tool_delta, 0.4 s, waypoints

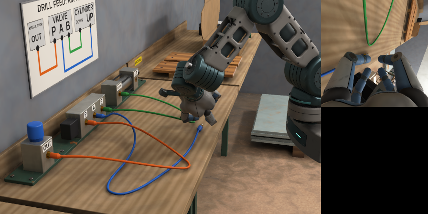R 128 517 1338, 24 64 73, 81 -55 21, 34, tips 0 -27 157, 26 0 158, 0 27 157, -27 0 158. Base. Camera 1445, 0 35 94, 100 1 0

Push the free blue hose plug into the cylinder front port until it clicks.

R490477522502499500501i500500499m500500500r500500500 B500500500
